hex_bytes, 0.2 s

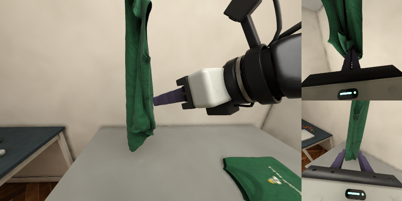R 43 95 272, -47 43 77, 85 0 52, 50. L -58 -220 412, 54 18 82, -83 0 55, 3. Base. Head 0 20. Camera 1406, 0 34 94, 100 0 0

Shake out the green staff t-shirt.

7F88877D777D840838A7F7E5763869800800800FFF800800800800800
